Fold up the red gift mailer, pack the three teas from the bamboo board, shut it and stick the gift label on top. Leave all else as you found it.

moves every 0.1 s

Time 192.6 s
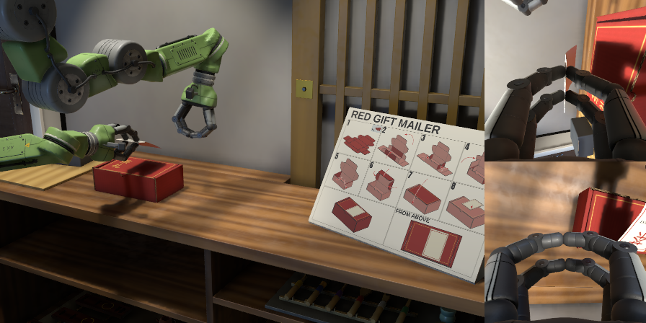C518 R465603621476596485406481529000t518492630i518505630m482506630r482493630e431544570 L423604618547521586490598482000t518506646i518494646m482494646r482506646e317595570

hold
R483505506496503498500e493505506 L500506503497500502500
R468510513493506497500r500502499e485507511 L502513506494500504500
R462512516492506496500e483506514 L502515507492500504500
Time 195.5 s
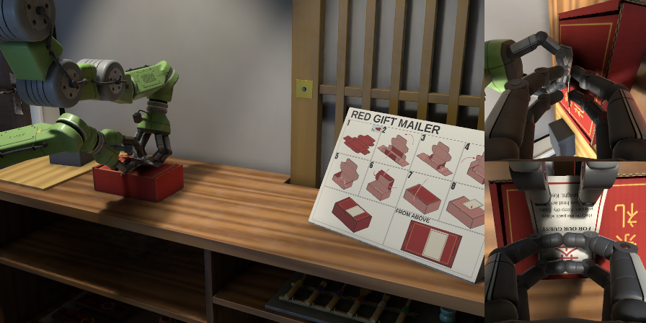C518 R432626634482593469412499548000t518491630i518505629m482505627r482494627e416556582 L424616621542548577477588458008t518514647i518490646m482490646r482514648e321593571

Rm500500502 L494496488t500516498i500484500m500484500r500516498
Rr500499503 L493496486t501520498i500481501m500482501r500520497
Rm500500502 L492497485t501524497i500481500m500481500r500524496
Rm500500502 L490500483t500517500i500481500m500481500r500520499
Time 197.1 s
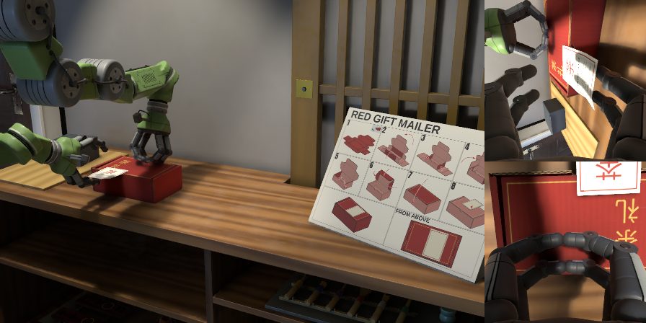C518 R432626634482593469412499548000t518492630i518505629m482506626r482494626e416556582 L402616605542545578478589460072t519544647i518456647m482456647r482544647e300594573

Ri500497500
hold
Rt500502499 L500500499
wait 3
Lt500495500i500505500m500505500r500495500
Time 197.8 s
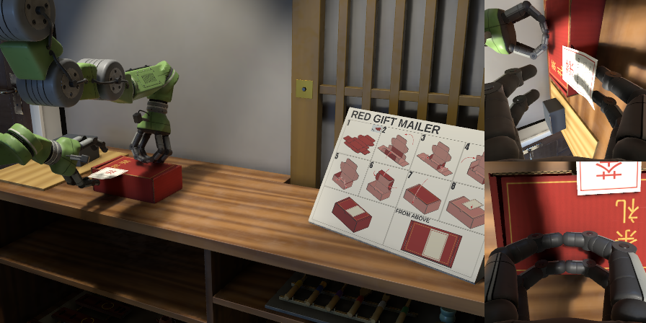C518 R432626634482593469412499548000t518491630i518504630m482506626r482494626e416556582 L402616605542545578478589460072t519544647i518456647m482456647r482544647e301594573

hold
Rm500502503 Lt500495500i500505500m500505500r500495500
Lt500495500i500505500m500505500r500495500
Lt500495500i500505500m500505500r500495500
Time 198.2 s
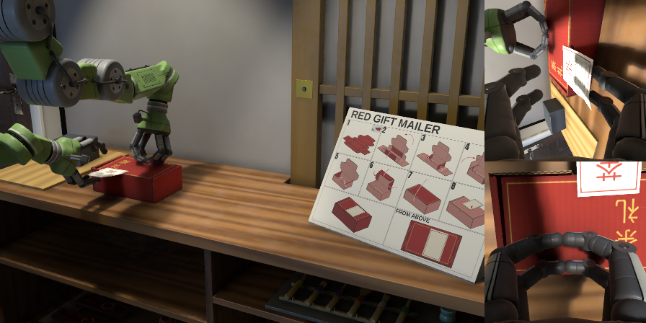C518 R432626634482593469412499548000t518491630i518504630m482506626r482494626e416556582 L402616605542545578478589460060t519538647i518462647m482462647r482538647e301594573

Lt500495500i500505500m500505500r500495500
Rt500501499 Lt500495500i500505500m500505500r500495500
Rr500497503 Lt500495500i500505500m500505500r500495500
Lt500495500i500505500m500505500r500495500
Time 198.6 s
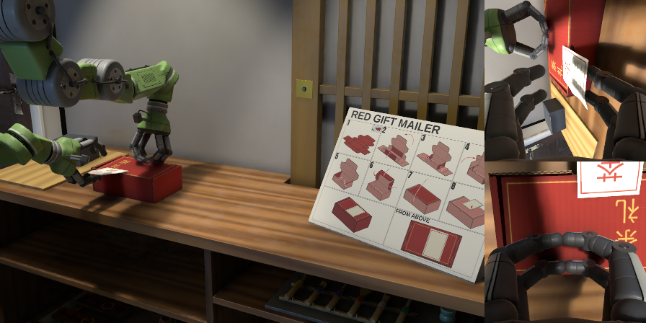C518 R432626634482593469412499548000t518491630i518504630m482506626r482494626e416556582 L402616605542545578478589460048t519532647i518468647m482467647r482532647e301594573

Ri500498499 Lt500495500i500505500m500505500r500494500
Lt500495500i500505500m500505500r500494500
Rm500502503 Lt500495500i500505500m500506500r500494500
Lt500495500i500505500m500506500r500494500
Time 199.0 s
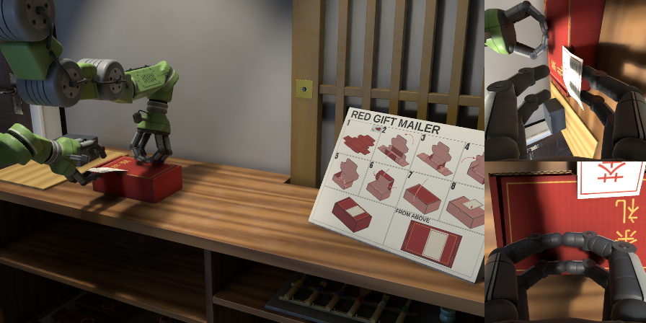C518 R432626634482593469412499548000t518491630i518504630m482506626r482493626e416556582 L402616605542545578478589460036t519525647i518473647m482473647r482526647e301594573

Lt500495500i500505500m500506500r500494500
Lt500495500i500505500m500506500r500494500
Lt500495500i500505500m500506500r500494500
Lt500495500i500505500m500506500r500494500
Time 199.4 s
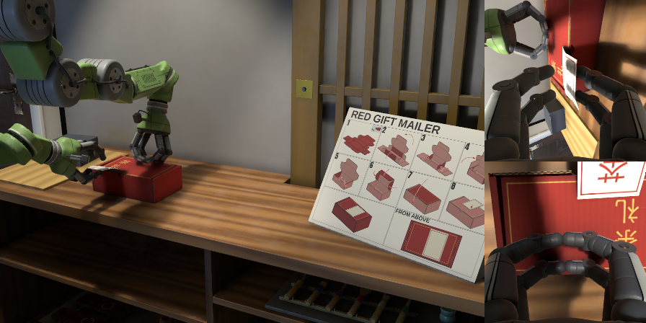C518 R432626634482593469412499548000t518491630i518504630m482506626r482493626e416556582 L402616605542545578478589460024t519519647i518479647m482481647r482519647e301594573

Lt500495500i500505500m500506500r500494500
Lt500495500i500505500m500506500r500499500
Lt500495500i500506500m500506500
Rm500503503 Lt500495500i500506500m500506500
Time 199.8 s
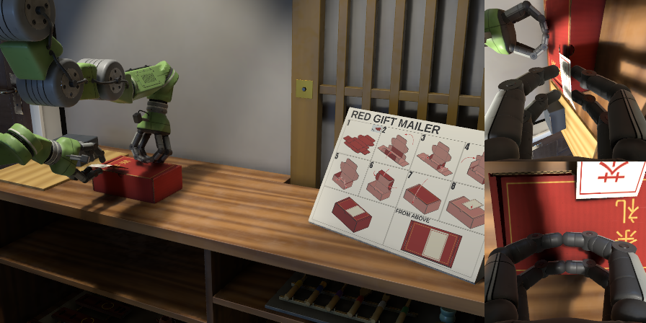C518 R432626634482593469412499548000t518491630i518504630m482506626r482493626e416556582 L402616605542545578478589460011t519513647i518485647m482487647r482515647e301594573

Lt500495500i500506500m500506500
Lt500495500i500506500m500506500
Lt500495500i500506500m500505500
Lt500498500i500503499m500502499r500498499
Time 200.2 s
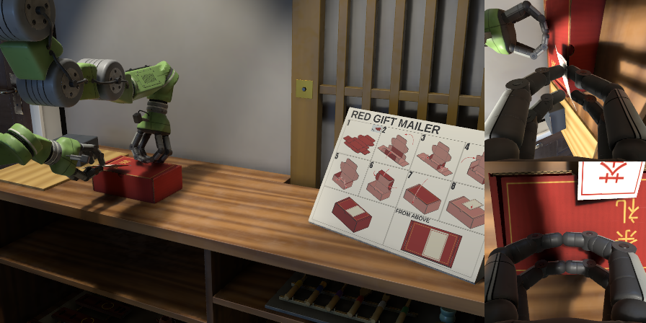C518 R432626634482593469412500548000t518491630i518504630m482506626r482493626e416556582 L402616605542545578478589460000t519507647i518492647m482494647r482516647e301594573

Lt500497498i500505497m500505497r500493498
Lt500495496i500509495m500508495r500490496
Lt500495497r500492497
Lt500494498i500510496m500506498r500494498
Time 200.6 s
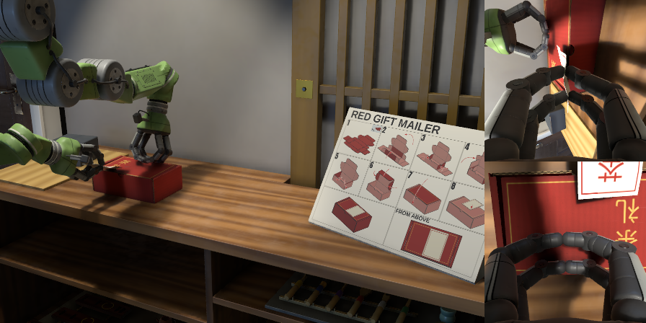C518 R432626634482593469412500548000t518491630i518504630m482506626r482493626e416556582 L402616605542545578478589460000t519506646i518493646m482498645r482511645e301594573

Lr500495499
hold
hold
Rr500497503
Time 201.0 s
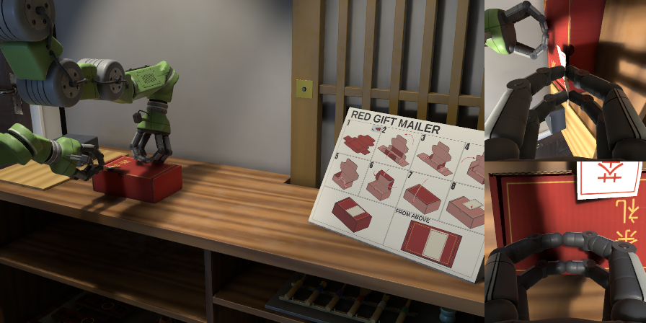C518 R432626634482593469412500548000t518491630i518504630m482506626r482493626e416556582 L402616605542545578478589460000t519505646i518493646m482498645r482511646e301594573

hold
Li500509496
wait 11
Lm500506497
Rt500502499
hold
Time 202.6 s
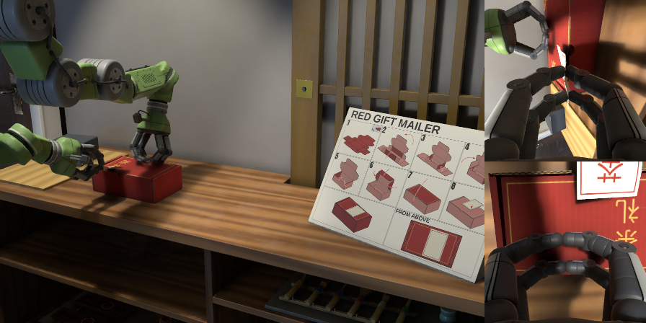C518 R432626634482593469412500548000t518491630i518504630m482506626r482493626e416556582 L402616605542545578478589460000t519505646i518493646m482498645r482511646e301594573

hold
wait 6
R499496496 L501494499504500498500
R500486495 L502487498507500496500
R506477495500499501500m500500501r500500501 L503484497509500495500
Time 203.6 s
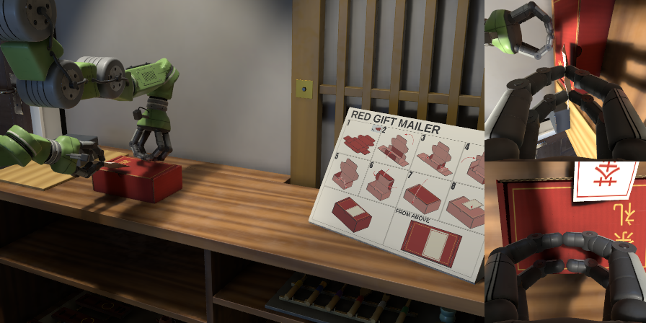C518 R432622633482593468412499548000t518491630i518504630m482509629r482491629e416555582 L403612605544539581481592466000t519505646i518493646m482498645r482511646e301594573

R514473493502498501500m500498500r500502500 L503484497509500495500
R526473489504496502500m500496500r500503500 L506485499509500495500
R536474485505495503500r500503500 L511486503509500495500
R542474484505495503500m500497500r500503500 L518488508508500496500i500508497m500507497
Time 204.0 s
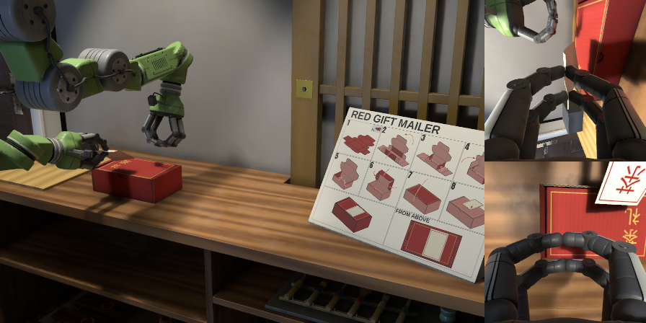C518 R444611629481594473410493542000t518491630i518504630m482506630r482493629e420550577 L406606606546525585488597478000t519505646i518493646m482498645r482511646e303594573

R540476486505495503500 L523490512507500496500
R525485491503496502500 L525493515m500507496r500494497
R508495496 L525497516i500509496
Rt500501499 L524499518
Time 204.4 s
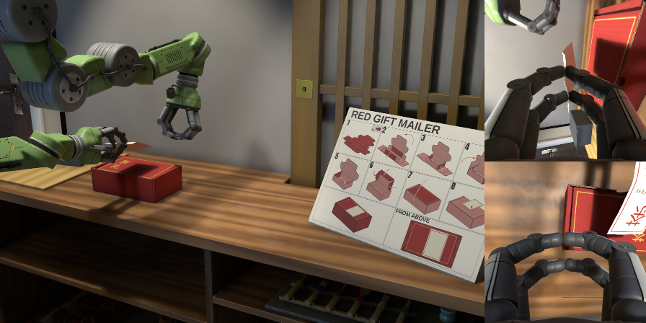C518 R454606626479595476408489538000t518491630i518504630m482506630r482493630e426546575 L418603613546519587491598483000t519505646i518493646m482499645r482512646e311595571

L521501517499500501500
L513501510
L504501503499501500500
hold
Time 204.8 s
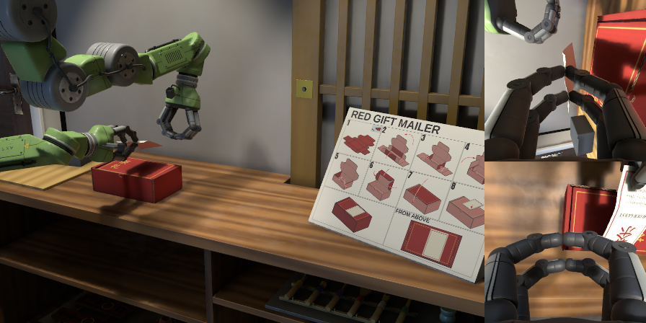C518 R454606626479595476408490538000t518491630i518504630m482506630r482493630e426546575 L423604617546520586490598482000t519505646i518493646m482499645r482512645e317594570

hold
hold
hold
Rm500497499
R498499499 L498499499
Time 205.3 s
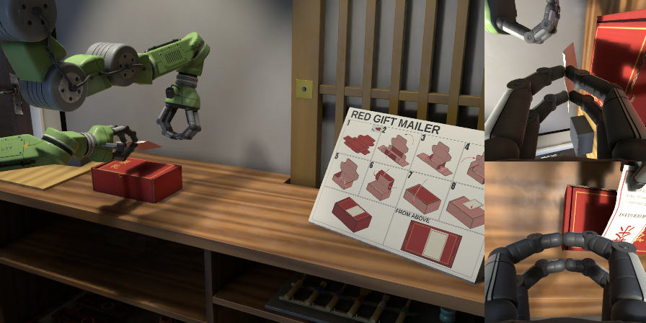C518 R454606626480595476408490538000t518491630i518504630m482506630r482493630e426546575 L423604617547521586490598482000t519505646i518493646m482499645r482512645e317594570

hold
hold
hold
R493502505501502499500t500502499 L501507503499501507500t499494497r500494498
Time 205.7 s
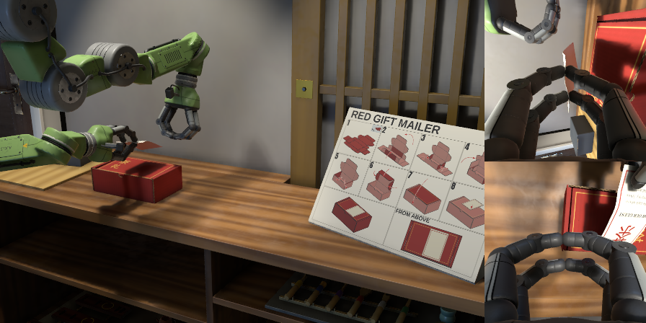C518 R453606626480595476408490538000t518491630i518504630m482506630r482493630e425546575 L423604616547521586489598482000t519505646i518493646m482499645r482512646e317594570

R488506510501503497500 L503514506497503513500
R485509512500503496500 L504516507496503515500
R484509512500502497500 L503516506495503513500
R485508511501502497500 L501513505494502509500
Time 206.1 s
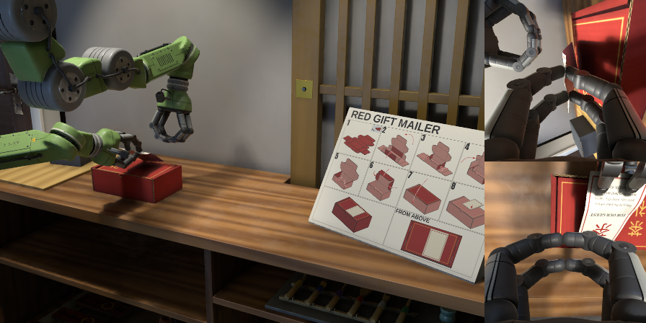C518 R447610631483596477409494542000t518491630i518504630m482506630r482493630e422549577 L425612619544536582469592477000t518505646i518493646m482499645r482512646e319594571

R486508511501503497500 L500511502493501506500
R485508511501503497500 L500509501493500505500
R485508512501503496500 L500508501493500504500
R485508512500503496500 L500505500
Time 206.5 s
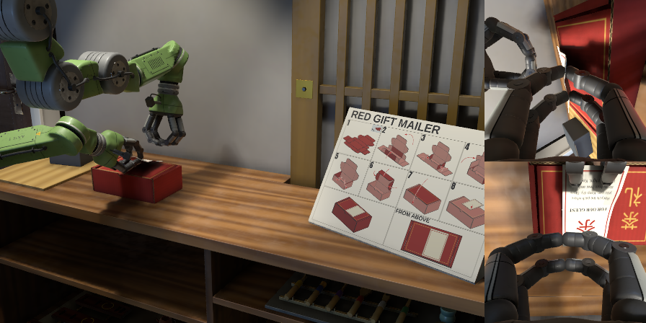C518 R441614637487597478411498546000t518491630i518504630m482506630r482493630e419551579 L425616620542546578463587468000t518505646i518493646m482499645r482512646e321593571

R486507511500502497500
R491504506
R497501501501501499500
L499499499
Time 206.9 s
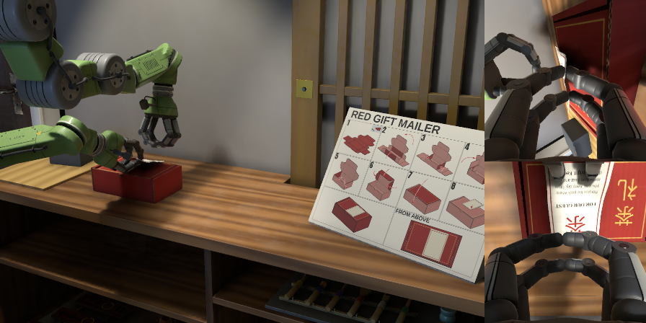C518 R439616639489597479412500548000t518491630i518504630m482506630r482493630e417552581 L425616620542547578463587468000t518505646i518493646m482499645r482512646e321593571

hold
hold
hold
R494502496496500502500m500498498 L498500499
R489505492492500505500 L498500497
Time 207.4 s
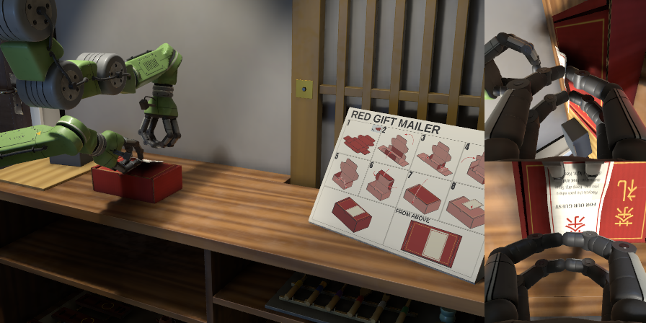C518 R438616638488596477412500548000t518491630i518504630m482506630r482493630e417552581 L425616620542547578463587468000t518505646i518493646m482499645r482512646e321593571

R488506491491500506500m500498499 L498500497
R488506491490500505500m500498499e503494513 L498500497e500499500
R488506491490500505500e502497514 Le501500500
R489506492491500505500e503498512 Le501500500
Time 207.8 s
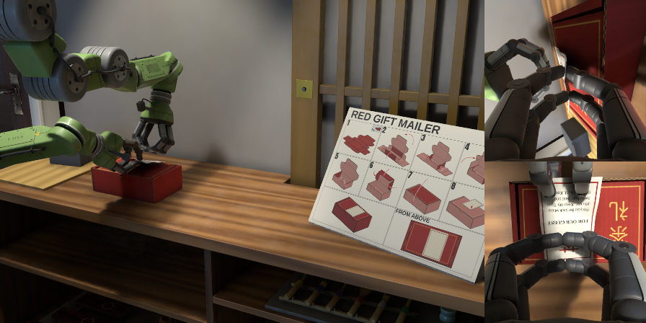C518 R433619634480591463412500548000t518491630i518504630m482506630r482493630e418549586 L424616619542547578463587468000t518505646i518493646m482499645r482512646e321593571

R493509494495500503500
R497511497
R498513498 L499499499
R499512498
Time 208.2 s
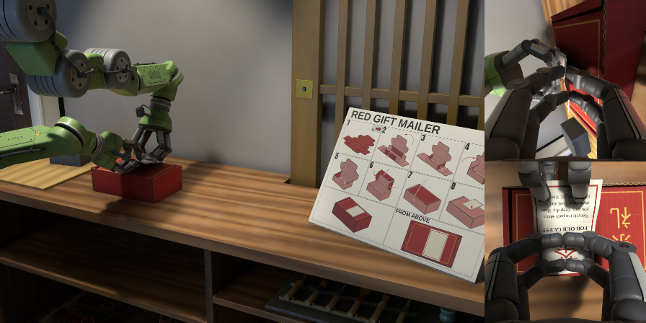C518 R431624633478588459412500548000t518491630i518504630m482506630r482493630e418551588 L424616619542547578463587468000t518505646i518493646m482499645r482512646e321593571

R499509498
R499508497
hold
R499506498i500499499m500499501r500501501
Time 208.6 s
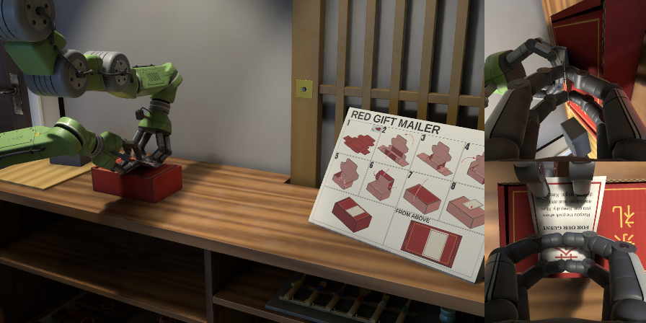C518 R431625633478589460412500547000t518491630i518504630m482506628r482493628e418552588 L424617619542546578463587468000t518506646i518493646m482499645r482512646e321593571

R499501498
R499496497 L500499499
R497493494 L499500499
R495491491 L499501498
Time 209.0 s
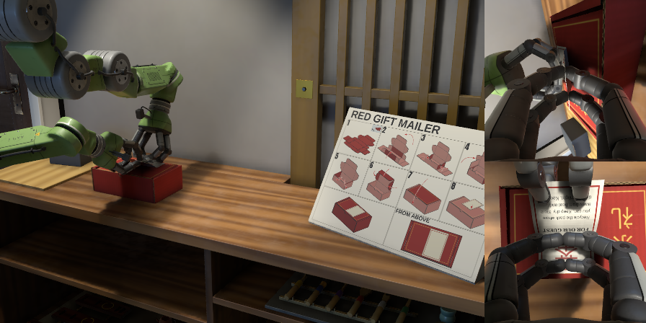C518 R431624633478589459412500548000t518491630i518505630m482507630r482493630e418551587 L424617619542547578463587468000t518506646i518493646m482499644r482512646e321593571

R493492489m500498499
R494496489 L499500499
R496504492r500502499
R498510496i500498499
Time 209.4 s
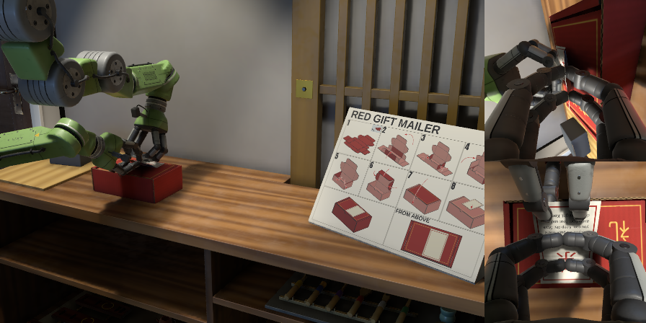C518 R429623629478589459412500548000t518491630i518505630m482506630r482493630e416552583 L424617619542546578463587468000t518506646i518493646m482499644r482512646e321593571

R498512498 Lt501493496
R498511499
R498510498t500506497i500492495m500492496r500508496 L499500500
Rt500510494i500485490m500486493r500515493
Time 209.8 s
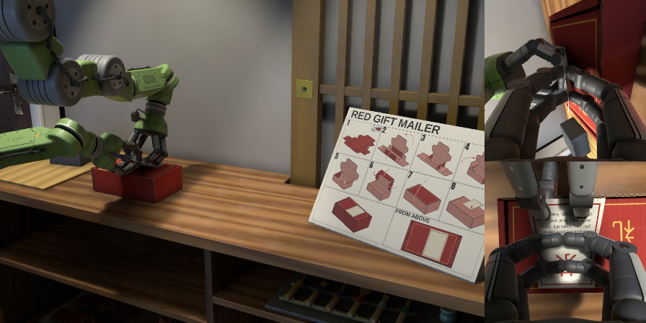C518 R429625629478589460412500547000t518492630i518504630m482506628r482493628e416554583 L424617619542546578463587468000t519506646i518494646m482499644r482512646e321593571

Rt500512493i500483488m500483491r500517491
hold
Rr500518491
hold
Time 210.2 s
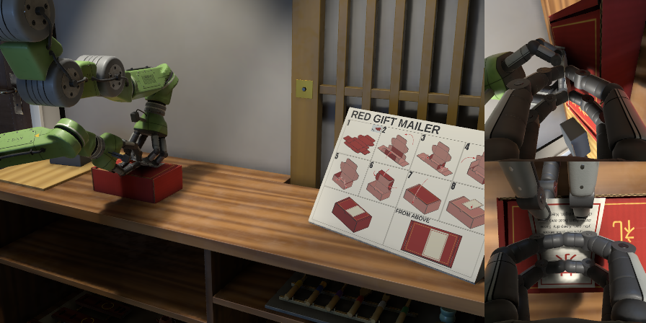C518 R429625629479589461412500547000t518493630i518504629m482506628r482493628e416554583 L424617619542546578463587468000t519506646i518493646m482499644r482512646e321593571

Rm500482491
Rr500519491
L500500501
Ri500483488m500482490r500519490
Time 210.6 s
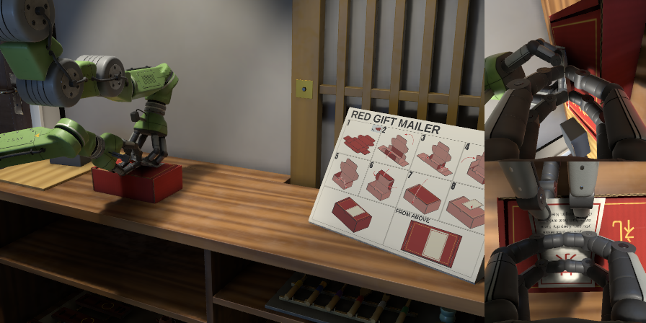C518 R429625629479590461412500547000t518493630i518504629m482505629r482493629e416554583 L424617619542546578463587468000t519506646i518493646m482499644r482512646e321593571

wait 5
Rt501510493i500484489
Rt501509493i500485489r500518490 Lt499494497i500508497m500506497r500495499
Lt500498499i500503499m500503499r500498500
Rt500510493i500484488 Lt500501500i500499500m500499500r500501500
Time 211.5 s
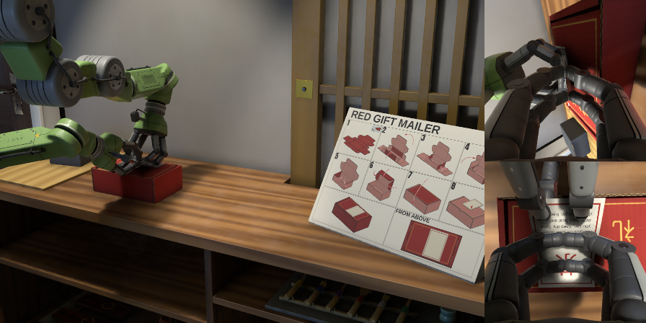C518 R429625629479590461412500547000t519493629i518503629m482505629r482493629e416554583 L424617619542546578463587468000t519506646i518493646m482499645r482512646e321593571

L500500500t500502500i500498500
Lt500502500i500497500m500498500r500502500
Lt500502500i500497500m500498500r500502500
Rt499511493i500483488r500519489 Lt500503500i500497500m500496500r500503500
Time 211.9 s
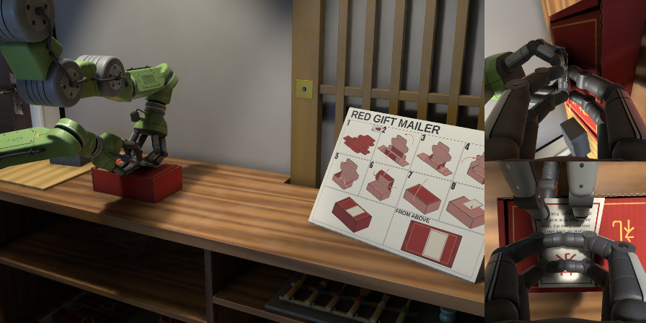C518 R429625629479590461412500547000t519493629i518503629m482505629r482493629e416554583 L424617619542546578463587468002t519509646i518491646m482497645r482514646e321593571

L500500501t500510500i500491500m500486501r500511500
Rt500511493 Lt500517499i500486500m500481501r500518499
Rt500508495i500487491m500485492r500516492 Lt499524499i500482500m500478502r500525499
Rt500504497i500493495m500490496r500510496 Lt499521498i500486500m500483501r500524498
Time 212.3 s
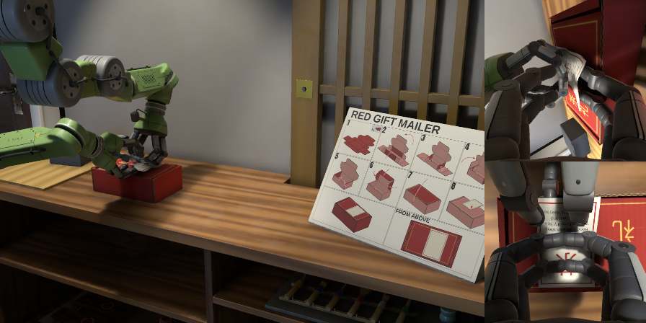C518 R429625629479590461412500547000t518493629i518504629m482505629r482494629e416554583 L425617619542546578463587468033t519527646i518478646m482480646r482529646e321593571

Rt500499500i500499499m500496500r500504500 Lt499515498i500491500r500519498
Rt500499500i500500499m500497500 Lt500510499r500513499
Rr500503500 Lt500500501i500506499m500507499r500497501
Rt500500499i500499499 Lt500493501i500513498m500513498r500487500
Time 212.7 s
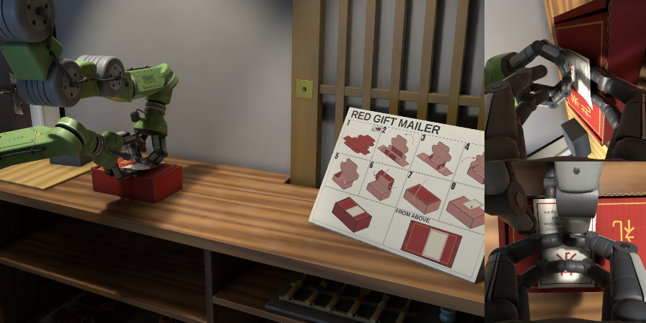C518 R429625629479590461412500547000t518491630i518505629m482506628r482494628e416554583 L425616619543546578464588468048t518534644i518471646m482471646r482541645e321593571

L497503500t500492501m500513498r500486500
Li500509498r500489499
Rt500501500m500498501r500503501 L499499500t500502501i500489501m500489501r500499501
Rt500506497i500492495m500492497r500509497 L499498498i500487502m500486502r500503502
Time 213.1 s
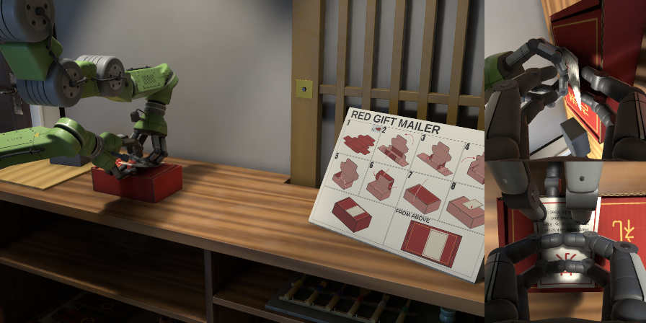C518 R429625629479590461412500547000t518491630i518505629m482505628r482493628e416554583 L424617619542546578463587468031t518528645i518481645m482481645r482528646e321593571

Rt500510494i500486490m500486492r500515492 L499498497m500488502
Ri500487492m500487493r500514493 L498498497t500501501r500502501
Rt500503498i500494496m500492497r500508497 L498498497
Rt500498500i500500501m500499501r500502501 L498497496r500501499
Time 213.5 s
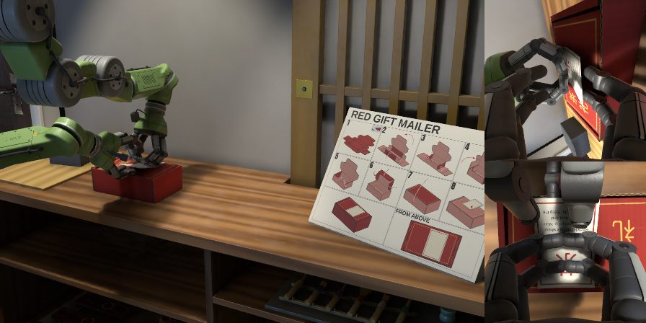C518 R429625629479590461412500547000t518493629i518504629m482505628r482493628e416554583 L423616618543546578463587468045t518531647i518469647m482469647r482532648e320593571

Ri500501500 L498497496r500500498
Rt500499500 L497497496
L496497495
Rt500505497i500493495m500492497r500507497 L496497495r500501498
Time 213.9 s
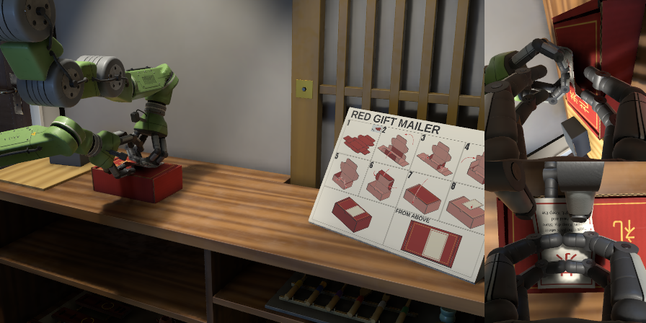C518 R429625629479589461412500547000t518490629i518505629m482506627r482494627e416554583 L423615617543546578463588469045t518531647i518469647m482469647r482531648e320593571

Rt500510494i500486491m500487493r500513493 L496498496r500501497
Rt500510494i500485490m500485492r500515492 Lr500501499
Rt500505497i500492495m500490496r500510496
Rt501500500i500498499m500496500r500504500 Lr500500501
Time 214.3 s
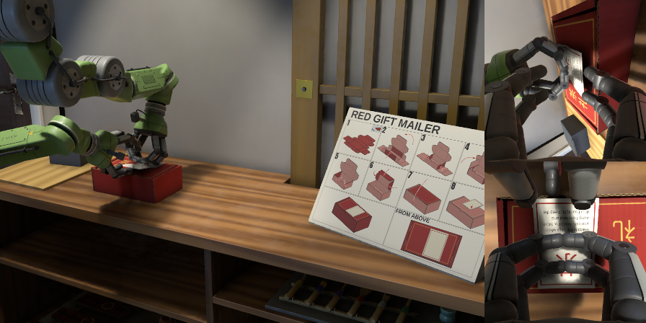C518 R429625629479589461412500547000t518493628i518503628m482506627r482493627e416554583 L422615616542546578463587468045t518531647i518469647m482469647r482532646e319593571

Rt500498501i500502501m500499502r500501502
Rt500498501
hold
Rt500502499i500497498m500496500r500504500 L502501501
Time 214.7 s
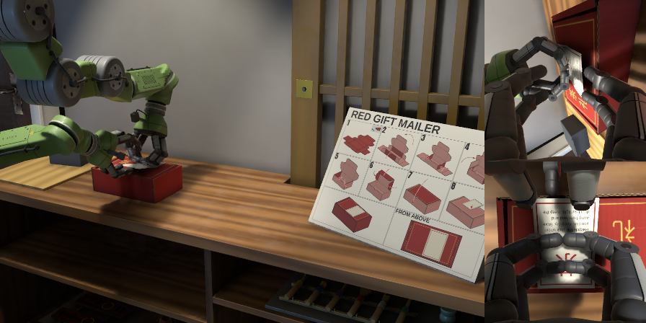C518 R429625629479589461412500547000t518490629i518505629m482506627r482493627e416554583 L422615616542546578463587468045t518531647i518469647m482469647r482531647e319593571

Rt500507495i500490493m500491495r500510495
Rt500511493i500485490m500486492r500514492
Rt500508495i500489493m500488494r500512494 L500501501
Rt500503498i500495497m500493498r500507498
Rt500498501i500501501m500499502r500501502 L499500499
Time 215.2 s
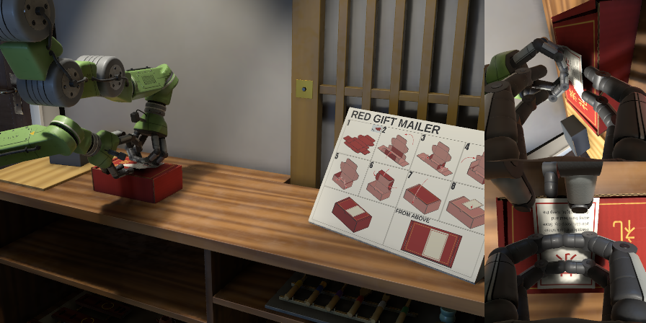C518 R429625629479589461412500547000t518492628i518504628m482506627r482493627e416554583 L423615616542546578463587468045t518531647i518469647m482469647r482531647e320593571

Rt500497501i500502501m500500502r500500502 L493499488
L486498477499499500500
Rt500501499i500498499m500498501r500503501 L476497477498498499500
R499507497t500507496i500491494m500492496r500509496 L468497483497498498500
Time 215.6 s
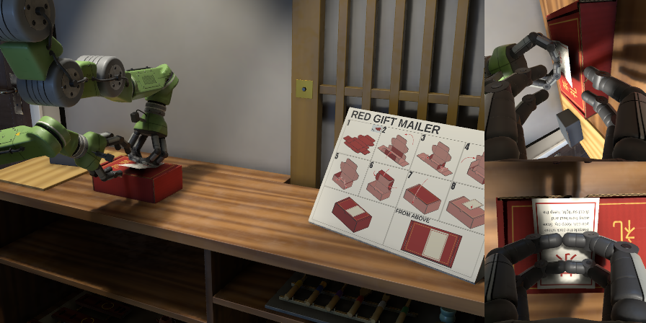C518 R429625629479589461412500547000t518490629i518504628m482506627r482493627e416554583 L415614607542547578464587466045t518531647i518469647m482469647r482531647e315593570

R499505497t500512493i500485489m500487492r500514492 L460497489496497497500
R498502497500500500500t500509495i500488492m500489494r500512494 L455496495495496496500
R498497498502500499500t500503499i500495497m500494498r500506498 L454494503494496496500
R498492498504500497500t500498501i500501501m500500502r500500502 L455493509494496497500
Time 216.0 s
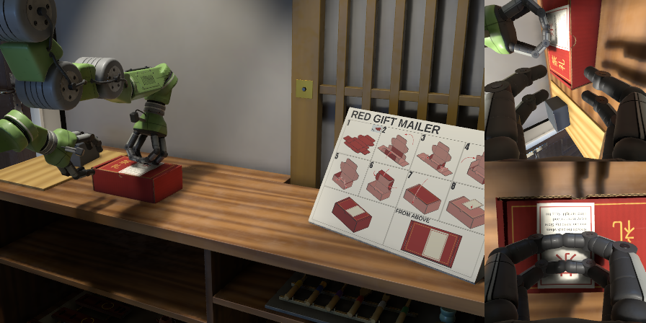C518 R429625629480591463412500547000t518492628i518504628m482506628r482493627e415555581 L396612606541552575471585457045t518531647i518469647m482469647r482531647e298592573

R499492497510500494500 L456492512494496498500
R498497497515500492500t500496502i500505503m500506503r500494503 L459492512495497499500
R498501497517500491500t500500502i500504502m500503502r500498502 L475494507497498500500
R499503498518500490500i500502501m500501501 L491498502
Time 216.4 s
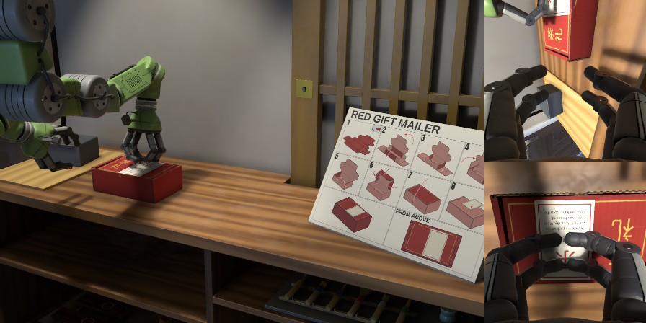C518 R428624629491598484412500548002t518489630i518508630m482510630r482490630e410563568 L383609610540556573473583451045t518531647i518469647m482469647r482531647e283588575

R500506498516500491500t500503501i500499501
R501509499513500493500t500503500m500498500r500502500
R501512499508500496500t500504500i500498500m500497500r500503500
R500512499m500502500r500503500
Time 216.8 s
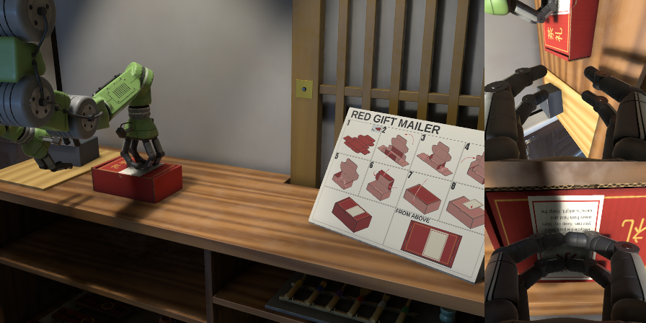C518 R429627629500600500412500548000t518493631i518507631m482507630r482493630e405572557 L383610611539556573473583451045t518531647i518469647m482469647r482531647e283588575

Rt501501498i500496497m500498498r500502498
R498503498t501505496i500489494m500491495r500508495
R498497497t500509493i500484489m500485491r500514491
R498491495t500511493i500483489m500485491r500515491
